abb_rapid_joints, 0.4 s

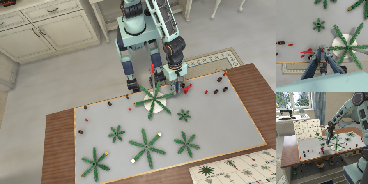R joints -3 25 12 114 -14 27 14, 528 111 114, 26 4 -97, 19 -98 1, 11. Torso joints 336. Camera 842 -82 849, -44 -1 -90, 23 97 -13
MoveAbsJ [-2.8,24.9,12.3,114.2,-14.0,26.9,13.7], vmax, fine, tool0;
g_MoveTo 10.6;
Set_torso [336.2];

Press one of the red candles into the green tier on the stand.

MoveAbsJ [-7.9,27.2,8.5,114.0,-19.0,25.9,19.7], vmax, fine, tool0;
g_MoveTo 0.0;
